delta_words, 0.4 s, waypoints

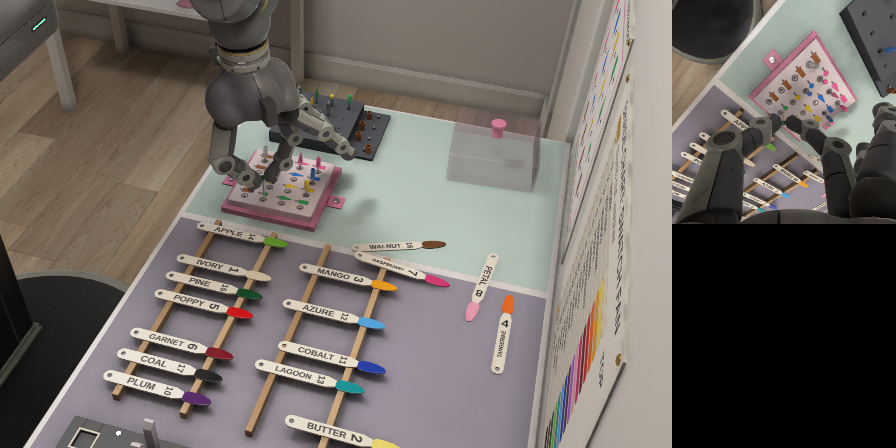R -82 672 826, 7 100 4, 88 -8 48, 4, tips 0 -15 176, 30 116 164, 0 12 178, -30 116 164. Base. Camera 739, 2 68 73, 100 -3 0

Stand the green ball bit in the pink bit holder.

R left 2 down 3 near 2 close 4t500501499i500500500m500497499r500500500
